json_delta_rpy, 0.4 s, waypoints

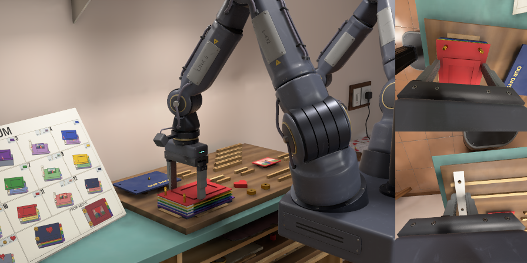R 383 -282 67, 0 0 -100, -1 100 0, 19. L 404 247 69, 0 1 -100, 100 1 0, 94. Base. Camera -524 1078 519, 71 -67 -24, -69 -73 -2

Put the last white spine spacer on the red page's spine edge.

{"right": {"position": {"x": -2.7, "y": 99.0, "z": 40.0}, "rotation": {"roll": 0.2, "pitch": 0.0, "yaw": 0.1}, "grip": 0.00}, "left": {"position": {"x": -14.9, "y": 27.9, "z": 60.0}, "rotation": {"roll": -0.3, "pitch": -0.4, "yaw": -0.1}, "grip": 0.87}, "base": {"forward": 0.1, "left": 0.0, "turn_left": 0.0}}
